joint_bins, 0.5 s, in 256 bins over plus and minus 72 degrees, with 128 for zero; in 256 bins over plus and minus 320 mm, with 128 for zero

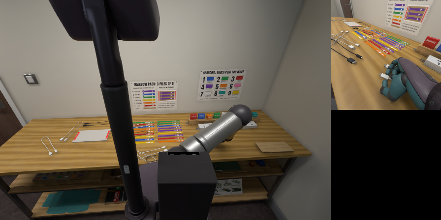R joints 60 72 22 80 32 56 -97, 470 -187 0, -18 48 -86, 83 54 12, 7, tips 18 31 106, 18 63 108, 7 44 74, -10 40 66, -22 39 59. Torso joints 721. Base. Camera -348 49 823, 85 0 -52, 0 -100 0

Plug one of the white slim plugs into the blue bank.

123 126 124 128 125 127 135 19 128 128 128 128 128 128 128 128 128 128 128 128 128 128 128 128 128 128 128
